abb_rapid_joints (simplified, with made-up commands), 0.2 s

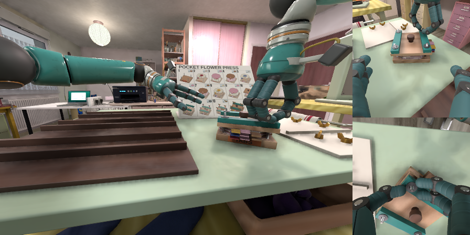R joints 117 74 -79 119 99 -85 -40, 453 -175 858, 0 0 -100, -37 93 0, 17, tips 0 -17 130, 12 16 131, -12 16 131. L joints 95 47 -54 69 -44 74 -172, 561 -9 888, -31 -85 -43, -93 37 -7, 126, tips 0 79 143, 12 -77 144, -12 -77 144. Torso joints 352. Base. Camera 184 9 925, 97 9 -23, 9 -100 0
T_ROB_R: MoveAbsJ [117.1,74.0,-78.6,119.3,99.5,-84.9,-40.5], v10, fine, tool0;
T_ROB_R: g_MoveTo 16.5;
T_ROB_R: Set_thumb [0.0,-17.4,129.5];
T_ROB_R: Set_index [11.5,16.2,130.7];
T_ROB_R: Set_middle [-11.5,16.3,130.8];
T_ROB_L: MoveAbsJ [94.9,46.9,-53.7,68.9,-44.0,74.4,-172.1], v10, fine, tool0;
T_ROB_L: g_MoveTo 126.1;
T_ROB_L: Set_thumb [0.0,78.8,142.9];
T_ROB_L: Set_index [11.5,-77.3,144.4];
T_ROB_L: Set_middle [-11.5,-77.5,144.5];
Set_torso [352.1];
Set_base [0.0,0.0,0.0];

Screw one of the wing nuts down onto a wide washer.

T_ROB_R: MoveAbsJ [118.0,74.2,-77.9,119.1,100.6,-85.9,-40.6], v20, fine, tool0;
T_ROB_R: g_MoveTo 16.4;
T_ROB_R: Set_thumb [0.0,-17.6,129.6];
T_ROB_R: Set_index [11.5,15.7,130.7];
T_ROB_R: Set_middle [-11.5,15.6,130.8];
T_ROB_L: g_MoveTo 125.7;
T_ROB_L: Set_thumb [0.0,78.7,142.9];
T_ROB_L: Set_index [11.5,-77.7,144.1];
T_ROB_L: Set_middle [-11.5,-77.6,144.4];
Set_base [0.0,-0.1,0.0];
